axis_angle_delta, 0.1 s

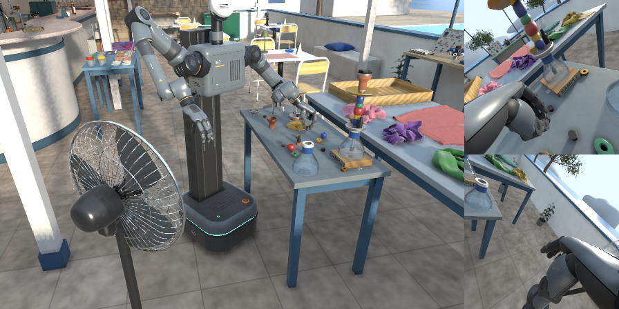R 353 -362 933, 0 0 -100, 100 0 0, 96, tips 17 -13 122, 29 106 123, 6 107 125, -18 107 121. L 487 230 844, 6 -6 -100, -72 -70 0, 10, tips 16 -35 123, 25 -62 125, 6 -61 125, -13 -41 57. Base. Camera 1396 -1137 1492, -66 60 -45, 68 73 -1

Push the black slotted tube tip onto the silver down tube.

right position: 0.0 0.0 0.0
left position: -1.9 -4.0 1.7; rotation: -0.05 0.05 -1.00 7.0; gripper: 0.0; thumb: 0.6 -3.5 -1.7; index: -0.2 2.1 -0.8; middle: 0.0 1.8 -0.9; ring: 0.0 -0.1 0.0
base: 0.0 0.0 0.0
